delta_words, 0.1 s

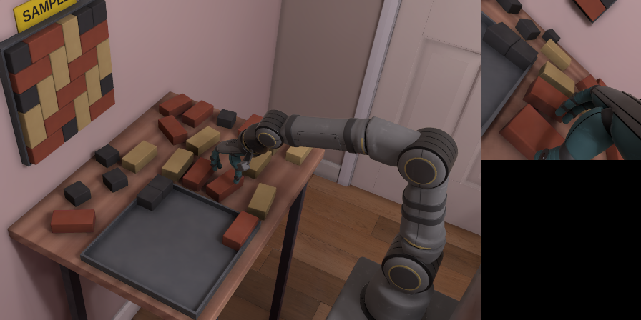R 30 883 966, -1 100 1, -74 -1 67, 50, tips 13 8 105, 18 71 106, 3 70 105. Base. Camera 940, 5 66 75, 100 -7 0

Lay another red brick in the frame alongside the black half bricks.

R down 12 near 1 tipaway 0 open 1t500500500i500500500m500500500
